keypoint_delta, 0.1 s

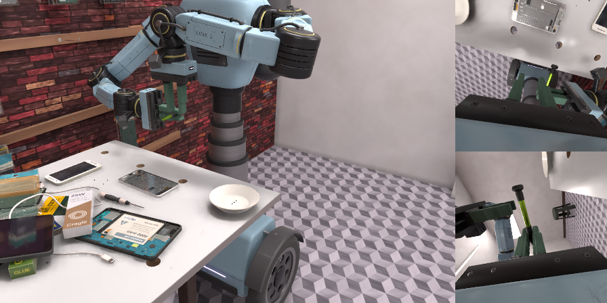R -136 308 980, 84 -1 -54, 1 100 0, 8. L -131 270 917, 2 100 2, -84 0 55, 28. Camera 427, 0 39 92, 100 0 0

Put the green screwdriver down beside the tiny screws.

R500500500500508500500492500 L472504523502500501502500501
